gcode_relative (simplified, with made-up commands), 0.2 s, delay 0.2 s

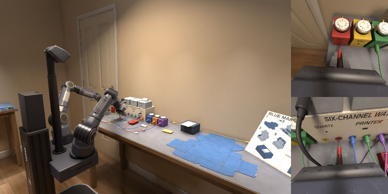R 664 73 46, 64 0 -77, 0 -100 0, 12. L 666 338 46, 64 0 -77, -1 -100 0, 12. Base. Camera -456 -1138 560, 75 63 -20, 64 -77 1

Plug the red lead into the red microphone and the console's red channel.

T1 G91 G1 X11.8 Y-0.2 Z0.3 A-0.1 B-0.4 C0.1 S0.5
T2 G91 G1 X11.8 Y-0.3 Z0.1 A0.0 B-0.3 C0.0 S0.2
